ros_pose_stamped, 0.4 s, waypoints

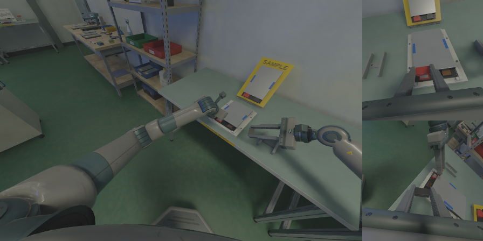R 555 -315 122, 45 65 -61, 89 -25 39, 42. L 709 -179 86, 56 -47 -68, -64 -77 0, 42. Base. Camera 134 6 623, 67 8 -74, 12 -99 0
right_pose: {position: {x: 0.5549, y: -0.3153, z: 0.1217}, orientation: {x: -0.663, y: -0.606, z: -0.430, w: 0.096}}
right_gripper: {position: 0.0420}
left_pose: {position: {x: 0.7085, y: -0.1791, z: 0.0861}, orientation: {x: 0.862, y: -0.313, z: 0.375, w: 0.136}}
left_gripper: {position: 0.0420}
base: {forward: 0.0000, left: 0.0000, turn_left: 0.000}

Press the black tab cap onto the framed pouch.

right_pose: {position: {x: 0.5547, y: -0.3151, z: 0.1220}, orientation: {x: -0.663, y: -0.604, z: -0.433, w: 0.094}}
right_gripper: {position: 0.0320}
left_pose: {position: {x: 0.7065, y: -0.1778, z: 0.0540}, orientation: {x: 0.862, y: -0.313, z: 0.375, w: 0.136}}
left_gripper: {position: 0.0320}
base: {forward: -0.0007, left: 0.0002, turn_left: 0.001}
